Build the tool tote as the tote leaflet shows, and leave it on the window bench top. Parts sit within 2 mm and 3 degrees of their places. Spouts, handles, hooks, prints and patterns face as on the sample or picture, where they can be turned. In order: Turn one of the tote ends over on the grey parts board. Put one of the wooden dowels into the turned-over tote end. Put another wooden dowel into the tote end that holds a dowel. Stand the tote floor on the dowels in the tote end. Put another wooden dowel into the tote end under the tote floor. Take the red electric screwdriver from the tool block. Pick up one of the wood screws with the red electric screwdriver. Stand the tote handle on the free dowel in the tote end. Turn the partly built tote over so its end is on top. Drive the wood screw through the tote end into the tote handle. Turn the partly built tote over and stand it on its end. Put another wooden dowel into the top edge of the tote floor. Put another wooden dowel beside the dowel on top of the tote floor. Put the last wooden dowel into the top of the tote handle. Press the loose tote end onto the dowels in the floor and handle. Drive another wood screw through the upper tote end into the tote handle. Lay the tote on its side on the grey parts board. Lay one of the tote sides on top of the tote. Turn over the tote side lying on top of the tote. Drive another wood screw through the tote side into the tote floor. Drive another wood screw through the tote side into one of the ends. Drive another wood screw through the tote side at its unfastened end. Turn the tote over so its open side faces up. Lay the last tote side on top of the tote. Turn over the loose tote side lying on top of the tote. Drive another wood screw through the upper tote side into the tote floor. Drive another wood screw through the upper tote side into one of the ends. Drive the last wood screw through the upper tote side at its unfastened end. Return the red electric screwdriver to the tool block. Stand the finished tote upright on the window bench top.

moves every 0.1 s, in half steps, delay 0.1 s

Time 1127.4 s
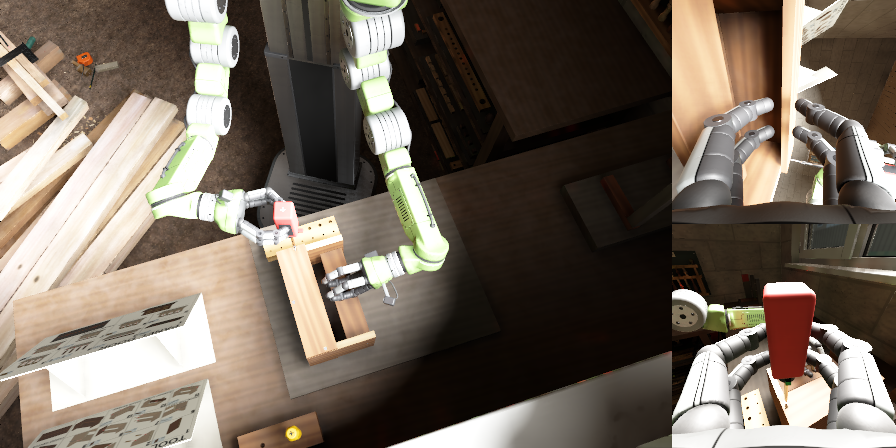C568 R469764355598515487487498401034t518478644i518529647m482529647r482478644e417779435 L494809329407524471477403493023t519519647i518480646m482481646r482519647e528773418

hold
R498506502
R498504504
R500502504
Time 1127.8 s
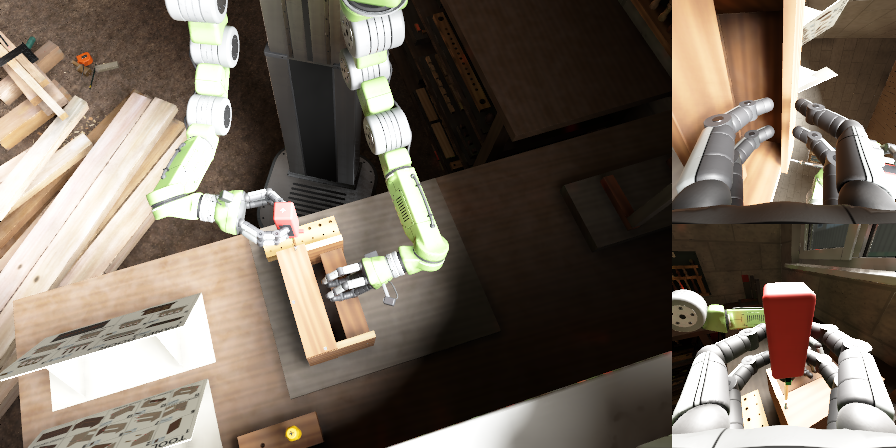C568 R469764355598515487487498401034t518478644i518529647m482529647r482478644e417780435 L494809329407524471477403493023t519519647i518480646m482481646r482519647e528773417

R502500504
R502498504i499445465m499445466r499548467
R502498504
R502500504
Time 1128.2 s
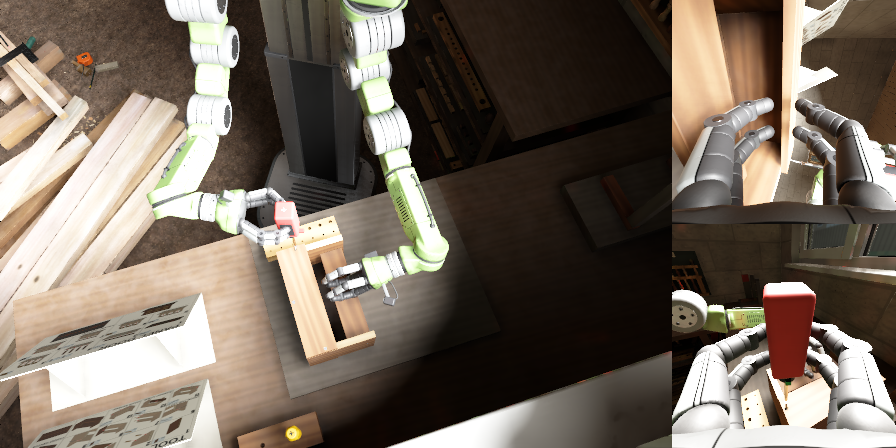C568 R469764355598515487487499401034t518478644i518529647m482529647r482478644e417780436 L494809329407524471477403493023t519519647i518480646m482481646r482519647e528773418

R502504504
hold
R500506502
hold
